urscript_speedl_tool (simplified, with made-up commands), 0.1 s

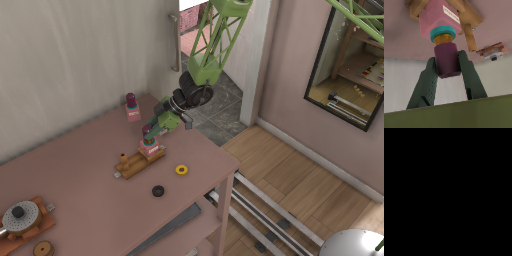R -159 730 735, -70 71 -12, 16 0 -99, 34. Base. Camera 1689, 0 69 72, 100 0 0

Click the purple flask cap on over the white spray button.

speedl(in_tool([0.028, -0.001, 0.032, 0.00, 0.00, 0.00]), a=5)
rq_move(255)
set_base([0.000, 0.000, 0.00])
